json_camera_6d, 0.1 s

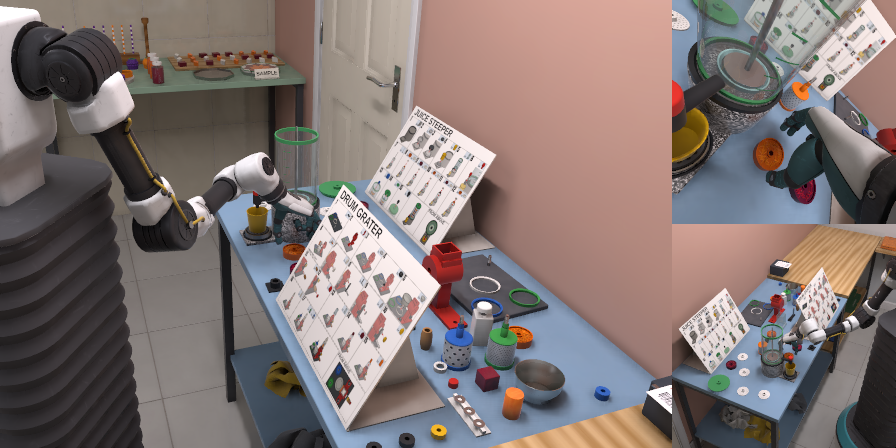R -102 30 1639, -4 89 45, 90 -17 41, 68, tips 15 5 124, 24 89 126, 6 88 125, -10 40 66, -21 39 60. Base. Camera 822, 4 -89 -45
{"arm": {"position": [-0.102, 0.030, 1.639], "rotation": [-0.444, -0.418, 0.792, 0.895, -0.170, 0.412], "gripper": 0.068, "thumb": [0.015, 0.005, 0.124], "index": [0.024, 0.089, 0.126], "middle": [0.006, 0.088, 0.125], "ring": [-0.010, 0.040, 0.066], "little": [-0.021, 0.039, 0.060]}, "base": [0.000, 0.000, 0.000]}

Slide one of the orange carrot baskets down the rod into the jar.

{"arm": {"position": [-0.102, 0.044, 1.646], "rotation": [-0.444, -0.418, 0.793, 0.895, -0.170, 0.412], "gripper": 0.068, "thumb": [0.015, 0.005, 0.124], "index": [0.024, 0.089, 0.126], "middle": [0.006, 0.088, 0.125], "ring": [-0.010, 0.040, 0.067], "little": [-0.020, 0.039, 0.060]}, "base": [0.000, 0.000, 0.000]}
